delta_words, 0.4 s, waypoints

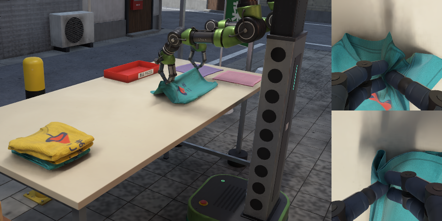R 198 507 2082, 0 100 -6, 96 -1 -29, 0, tips 0 -7 143, 12 6 144, -12 6 144. L 27 509 1767, 5 100 3, -72 2 70, 0, tips 0 7 142, 12 -7 144, -12 -6 144. Base. Camera 603, 1 35 94, 100 -4 0

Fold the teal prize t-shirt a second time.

R right 28 up 36 near 14 tipnear 1 ccw 1 tipright 3t500515492i500488495m500488495 L right 28 up 37 near 15 tipnear 1 cw 1 tipright 3t500485492i500512495m500510495 B500500500
